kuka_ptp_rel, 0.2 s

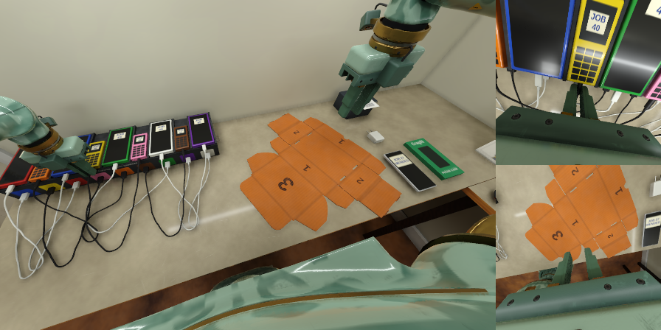R joints 140 70 -110 121 150 -120 91, 405 -327 1033, 0 0 -100, 0 -100 0, 25. L joints 101 53 -104 79 120 -90 52, 566 376 837, 0 0 -100, 0 -100 0, 8. Torso joints 245. Base. Camera 171 -20 1268, 54 -16 -83, -28 -96 0

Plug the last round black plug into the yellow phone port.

R: PTP_REL {A1 0.12, A2 0.16, A3 0.00, A4 0.17, A5 0.07, A6 -0.09, A7 0.09}
L: PTP_REL {A1 0.22, A2 0.93, A3 -0.13, A4 1.78, A5 -0.38, A6 0.04, A7 0.86}
L: GRIP(0.0)
SET_base({forward 0.1, left 0.0, turn_left -0.05})
